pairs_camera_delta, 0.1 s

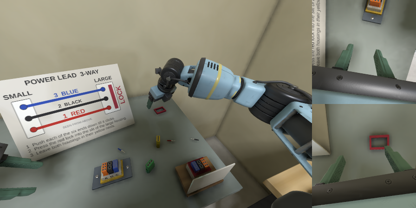R 4 -6 567, -26 52 81, 80 -36 48, 86. L -301 177 272, 34 53 78, 34 70 -63, 46. Base. Camera 422, 0 -81 -59

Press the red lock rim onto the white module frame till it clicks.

R: position x=+19 y=-9 z=+33 rotation rx=+0.5 ry=+6.5 rz=+4.7 | L: position x=+0 y=+0 z=+0 | base forward=+0 left=+0 turn_left=+0.0
